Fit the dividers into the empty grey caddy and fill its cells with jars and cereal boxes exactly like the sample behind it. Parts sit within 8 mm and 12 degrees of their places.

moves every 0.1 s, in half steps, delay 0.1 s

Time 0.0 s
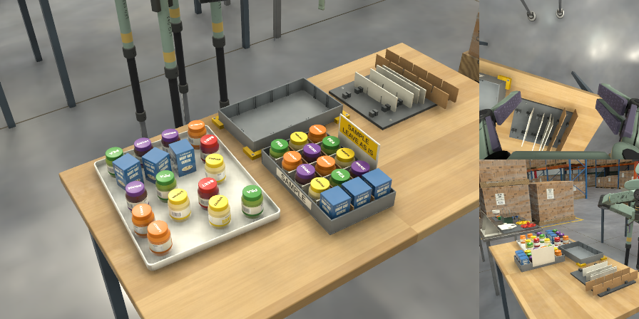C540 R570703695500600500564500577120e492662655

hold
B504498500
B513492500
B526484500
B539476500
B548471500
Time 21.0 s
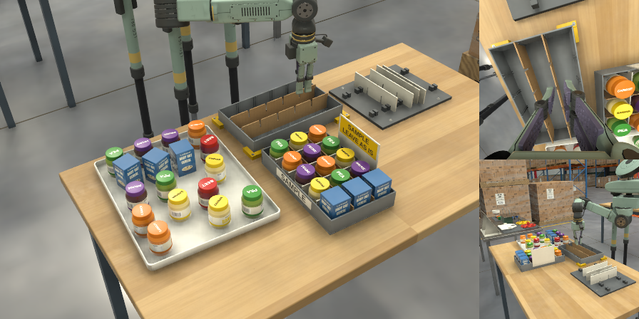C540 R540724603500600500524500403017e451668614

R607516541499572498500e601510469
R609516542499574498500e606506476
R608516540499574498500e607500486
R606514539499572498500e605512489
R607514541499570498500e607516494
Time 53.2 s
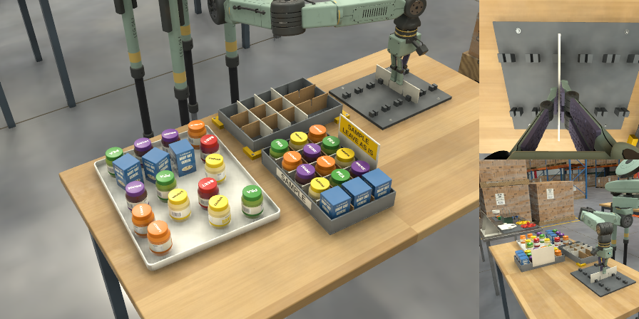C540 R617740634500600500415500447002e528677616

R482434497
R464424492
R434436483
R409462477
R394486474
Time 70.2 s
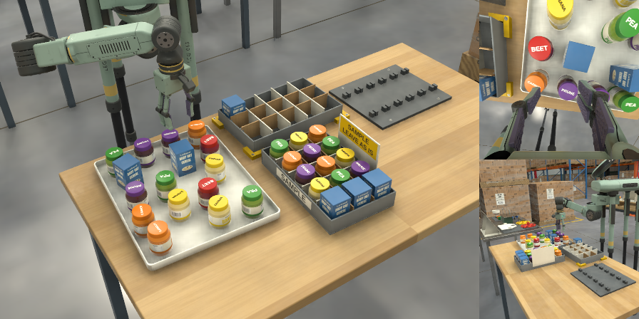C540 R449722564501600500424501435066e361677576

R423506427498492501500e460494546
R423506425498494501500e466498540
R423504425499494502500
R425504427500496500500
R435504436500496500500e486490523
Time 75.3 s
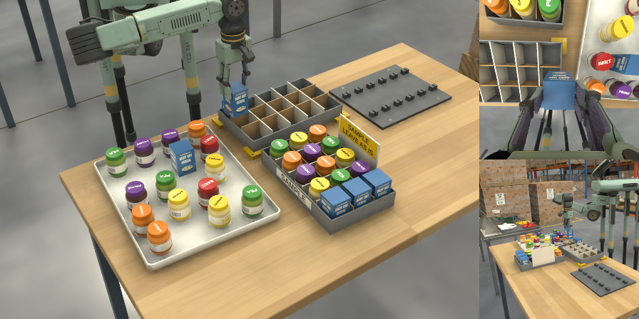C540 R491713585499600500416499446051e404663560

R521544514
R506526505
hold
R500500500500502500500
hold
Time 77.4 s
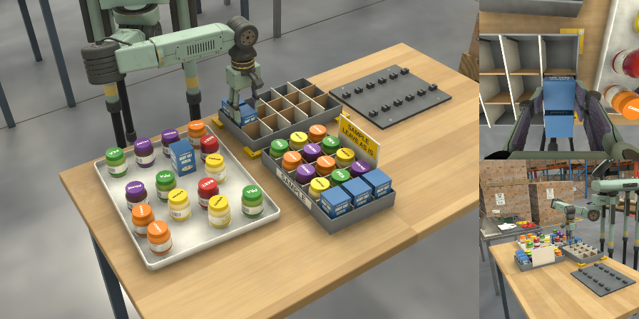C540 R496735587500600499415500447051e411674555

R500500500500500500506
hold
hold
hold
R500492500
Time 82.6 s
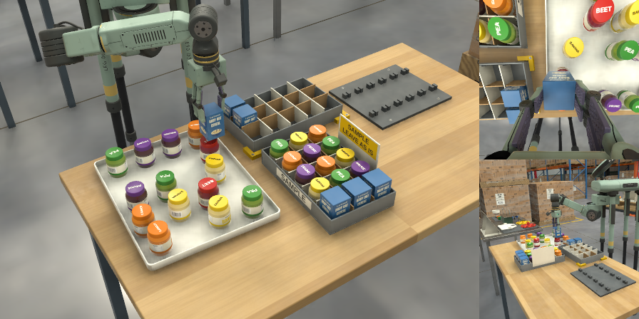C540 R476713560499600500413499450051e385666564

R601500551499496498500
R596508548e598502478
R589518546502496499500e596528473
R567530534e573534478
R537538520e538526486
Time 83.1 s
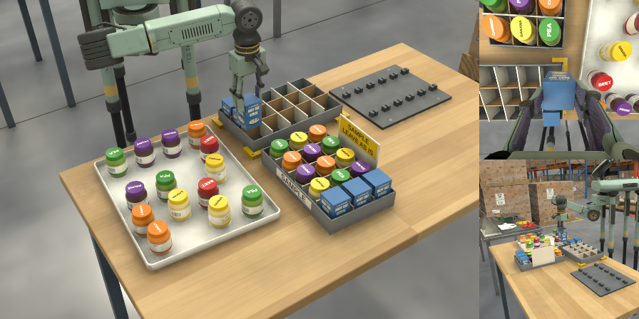C540 R501715573499600500415500448051e411666558

R512528507
R502512501499500498500
hold
hold
R502510499
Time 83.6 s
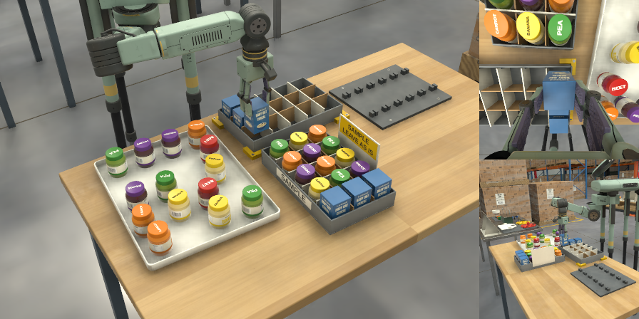C540 R504720574500600500415500448051e416669556

R504524499500502500500
R502534499
R500540500
R500542500
R500542500
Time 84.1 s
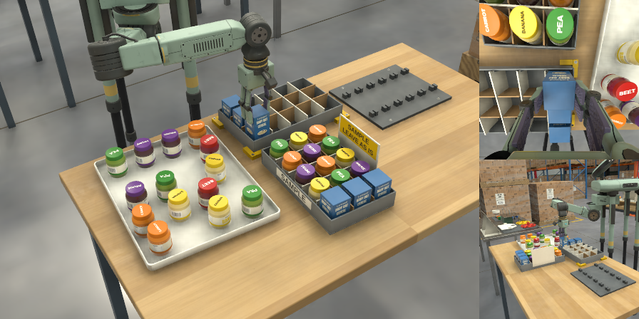C540 R504727574500600500414500448051e416671556

R500536500
R500532500
R500518500
hold
hold
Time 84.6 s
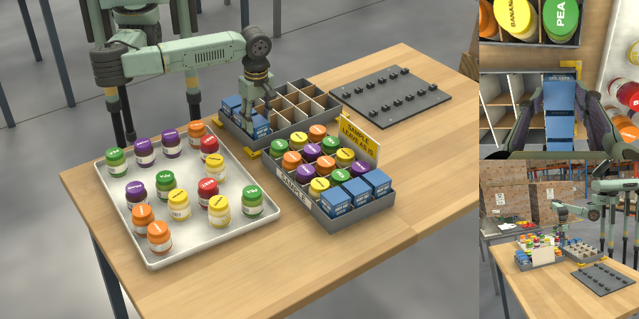C540 R504735574500600500414500448051e416675554

R500502500500500500506
hold
R500500500
hold
R500490500
R500476500
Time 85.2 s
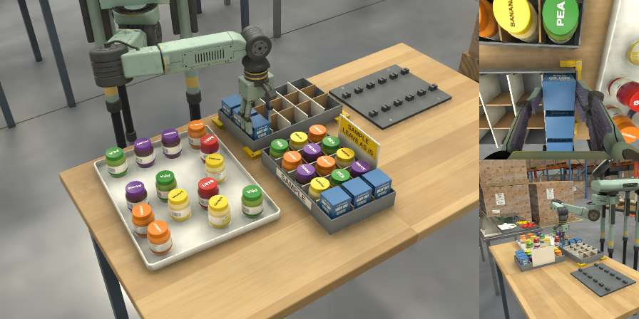C540 R504735574500600500414500448057e416675554

R496456493500498500500
R487438483500494500500
R473440466500488500500
R458458446500482500500
R446484433500474500503e444520500
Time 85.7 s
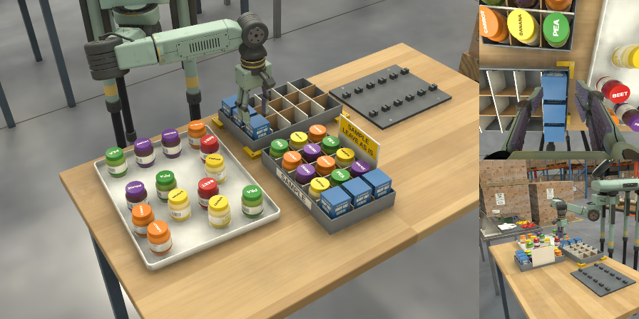C540 R502723571500600500417500445057e413671556

R439500423500466500500e439530500
R438510421500464500500e442534501
R438512421501464502500e444532502
R438512419499466502500
R439510423498472501500
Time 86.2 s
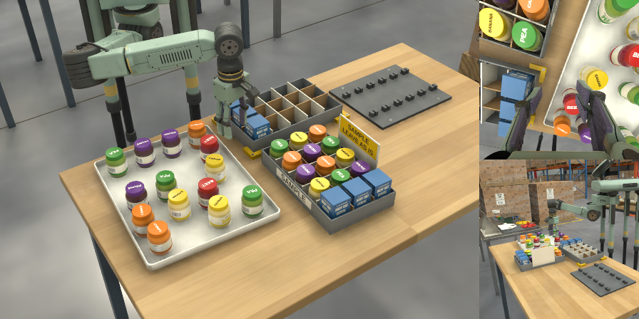C540 R487723552500600501435501424060e398678556

R449510434498480501500e459494515
R462508451500488500500e469480516
R476504470498494501500
hold
hold
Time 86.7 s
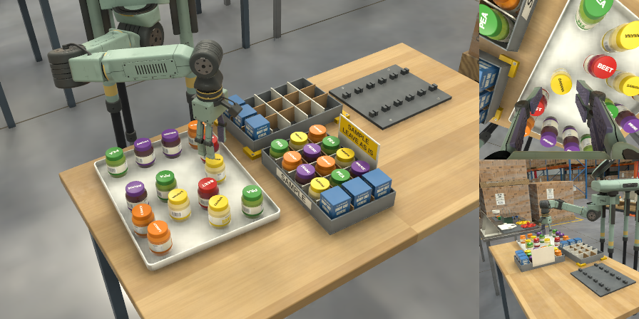C540 R475725537500600500448500415060e389678559

hold
hold
hold
R501510498
R501522498
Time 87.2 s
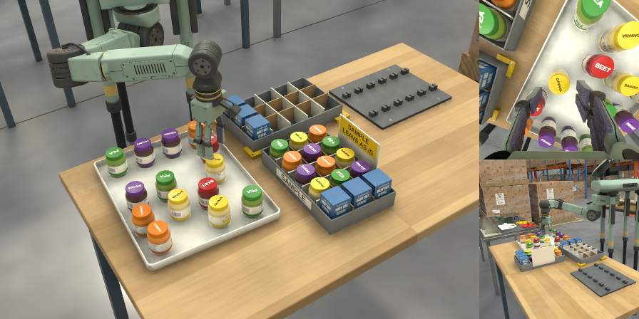C540 R475725537500600499448500415060e389677559

R503536497
R502542499
R502540499
R500530500500500500480
R500516500
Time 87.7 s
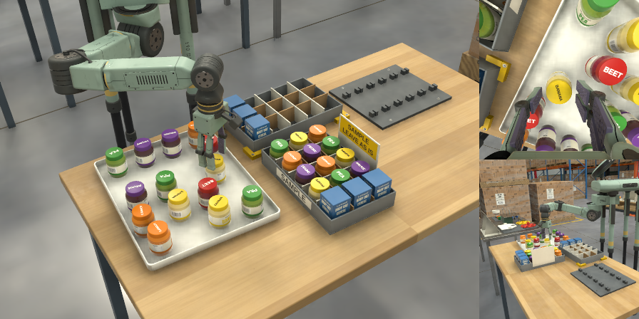C540 R476734536500600500448500415060e388681558

hold
hold
R500500500
hold
R500498500500500500491
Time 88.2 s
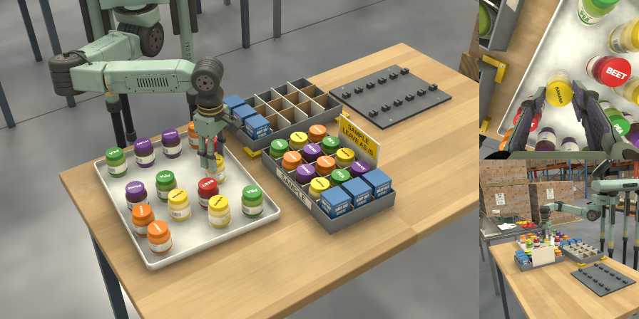C540 R476735536500600500448500415046e388682558

R500482500
R500458500
R501426502500498500500
R503406510
R511406530500494500500
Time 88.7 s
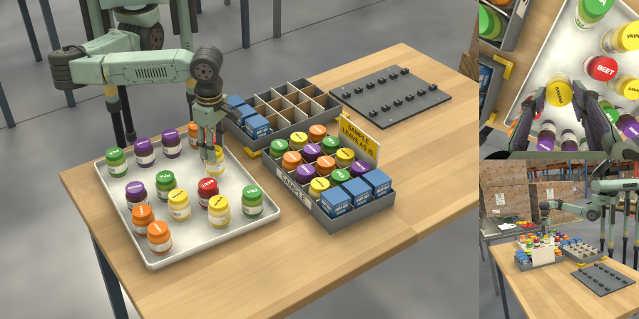C540 R476725536500600500449500414046e389679559

R521422554500490500500
R528448579500482500500
R533472594500478500500
R535486602502470501500
R535488602502464501500
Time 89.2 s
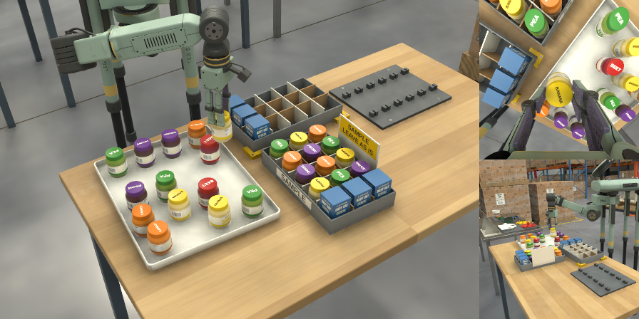C540 R482711554500600499461499408046e393669560

R536488604502458499500
R536488604500454500500
R535488602502452499500e557500489
R538490605502452499500
R538490603502458499500
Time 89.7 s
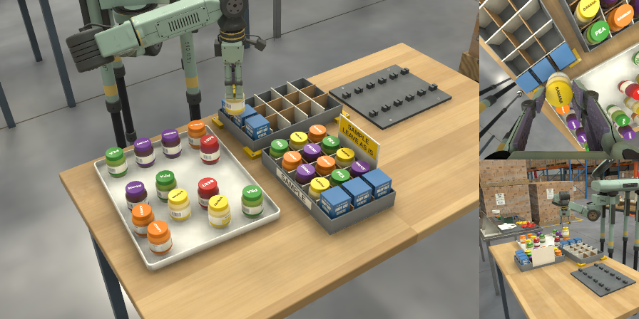C540 R491708580500600500498500400046e404666559

R536490604500464500500
R534500598500472500500
R532514591502476499500
R522540566502484499500
R515560543502490499500
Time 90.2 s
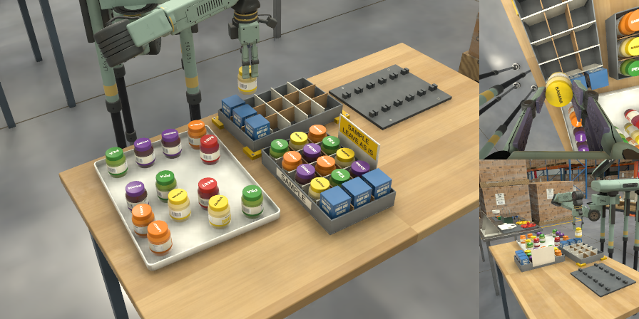C540 R499709605500600500526500403046e422663559

R506562521502494499500
R502550508
R500528500
R499510498
hold
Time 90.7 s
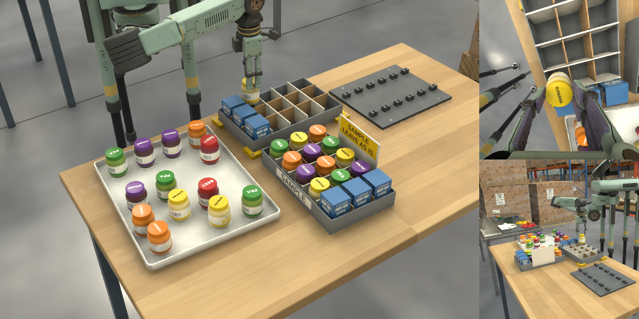C540 R501721609500600500530500404046e427667558

hold
R502510501
R502522501
R502534501
R500538500
R500540500
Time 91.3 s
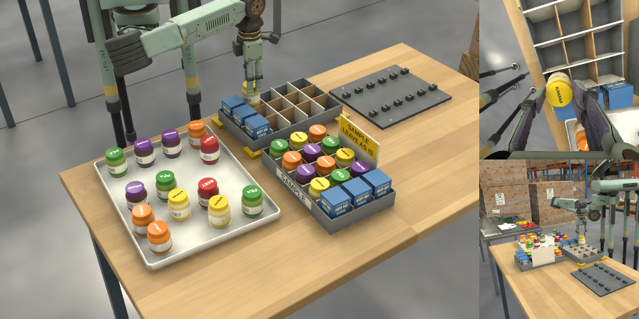C540 R501725609500600500529500404046e427669557

R500540500
R500536500
R500530500
R500518500
hold
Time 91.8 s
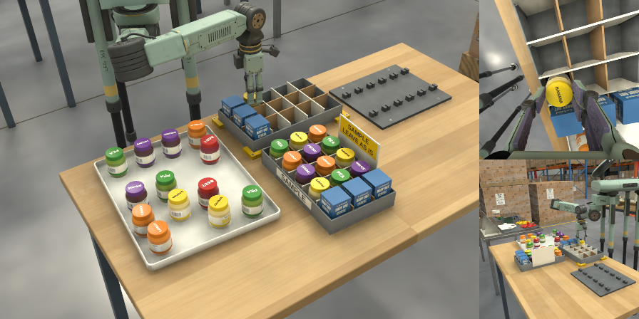C540 R501735609500600500529500404046e428672556

R500502500
hold
R500500500
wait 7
R500500500500500500510
R500500500500500500504
hold
hold
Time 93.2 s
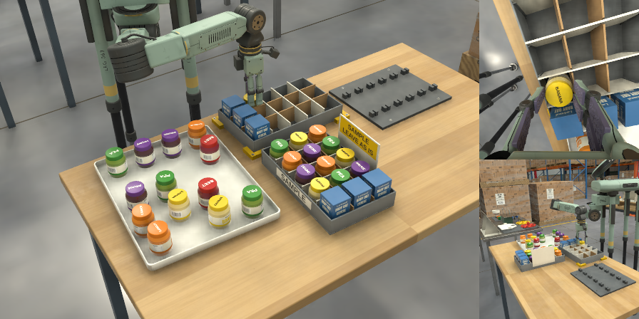C540 R501735609500600500529500404050e428673556

hold
R500490500
R500472500
R494448495
R486426490
R467428474
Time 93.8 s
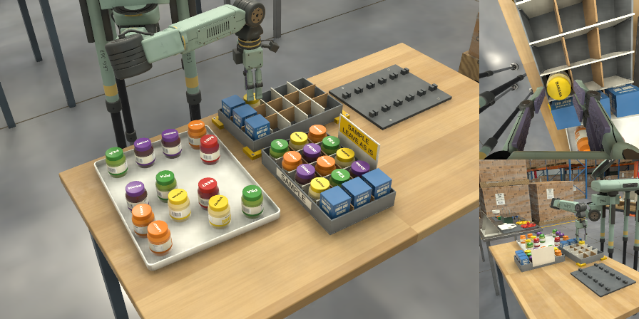C540 R500728609500600500529500404050e427670556

R443452459498498501510
R427482445
R417500440501498502500
R414508436
R413512435501498502500
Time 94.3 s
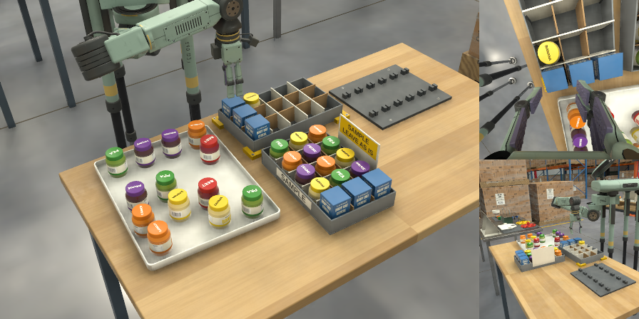C540 R484720597500600500531500405060e407671557

R413512435e385528527
R411512435499496502500e383514540
R411510435e383498555
R414510436500498500500e393500562
R416510436500498500500e404510561
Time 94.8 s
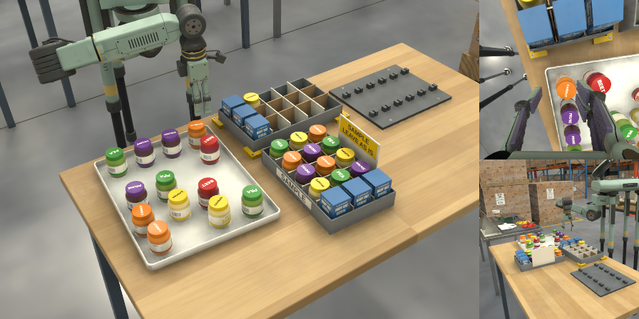C540 R462722580500600500533500405060e377677564

R416512436e412498569
R427510445e430498559
R444506461
R468504476
R486502488
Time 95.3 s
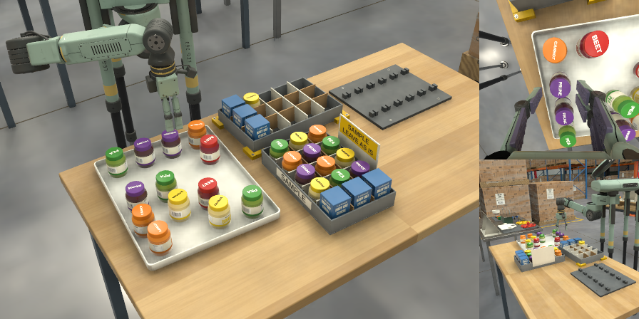C540 R445725568501600500534500406060e357679579

hold
hold
hold
hold
R501510502
R501522502
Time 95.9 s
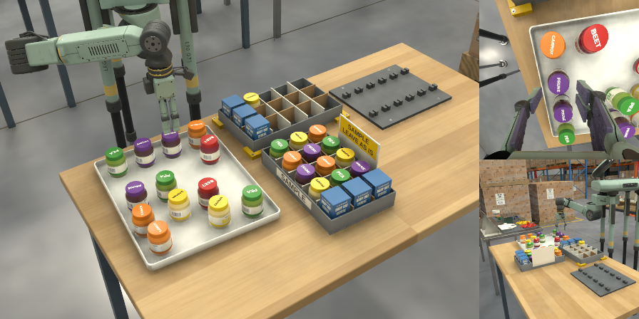C540 R443725566500600500533500406060e355679580

R501536502
R500542500
R500540500
R500530500
R500516500
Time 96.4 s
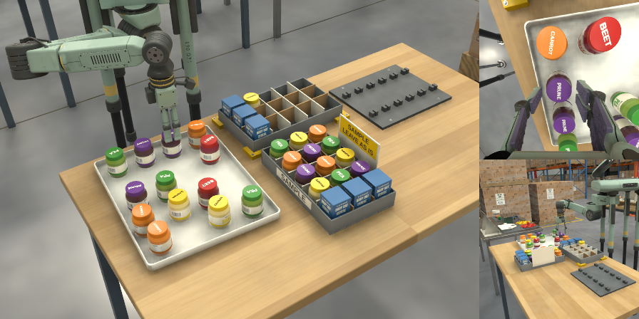C540 R444733566500600500534500406060e355683579

hold
hold
R500500500500498500480
hold
hold
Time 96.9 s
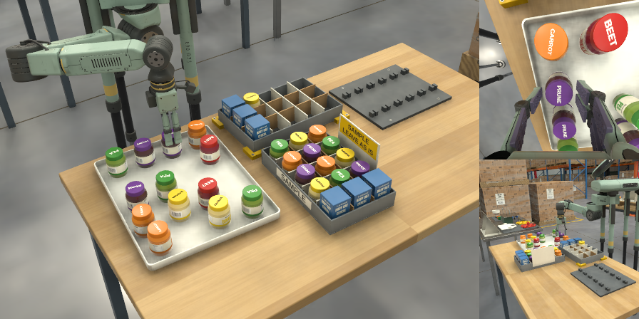C540 R444735566500600500534500406058e355684579

hold
hold
hold
R500496500
R500480500500500500492
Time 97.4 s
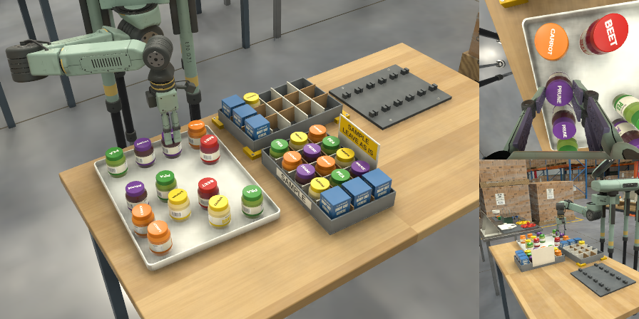C540 R444735566500600500534500406046e355684579

R500456500
R501424502
R506404505
R524404518
R548424533
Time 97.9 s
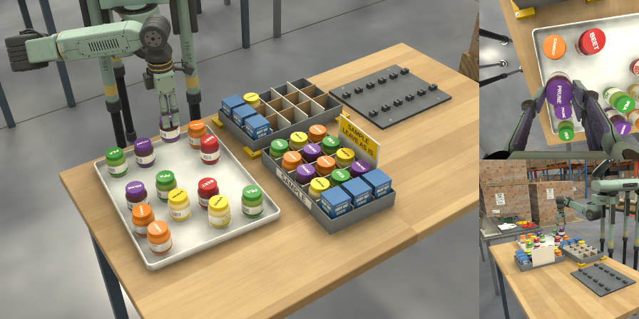C540 R444719567500600500534500406046e356678580

R572454549501496502500
R585480560500494500500
R591496566500494500500
R594500568499494498500e598476451
R591500566501492498500e607494446
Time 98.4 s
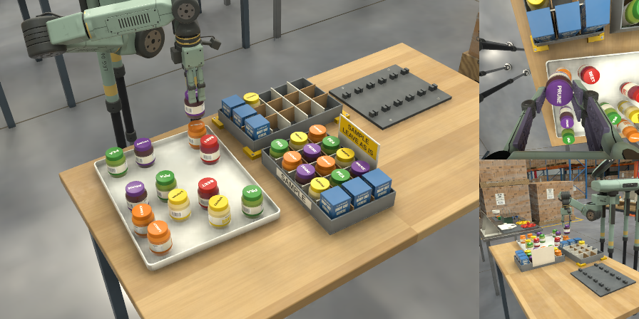C540 R463711581499600499538500407046e373664572

R594500568501490498500e618508443
R591500566502488499500e626506453
R594500568500488500500e630498467
R593500566499490498500e632508474
R591500566499490498500e630504487
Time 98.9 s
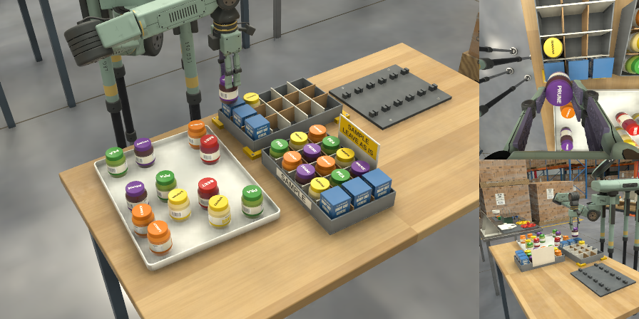C540 R487711598499600500546500411046e403663560

R593500566501492498500e625498499
R591502564500494500500e625510504
R583516560499494498500e616520509
R570534550
R545544530501496498500
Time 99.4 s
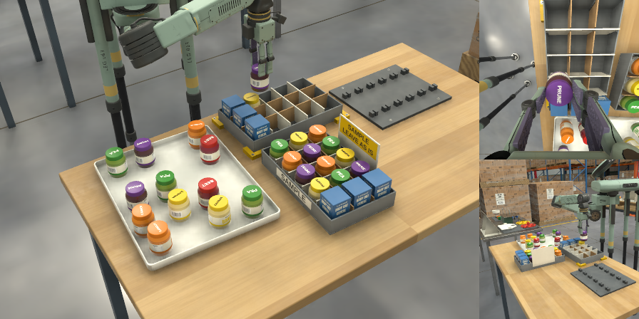C540 R509713614499600499552500414046e436665560

R523544514
R507530502
R500512500500500500500
hold
hold
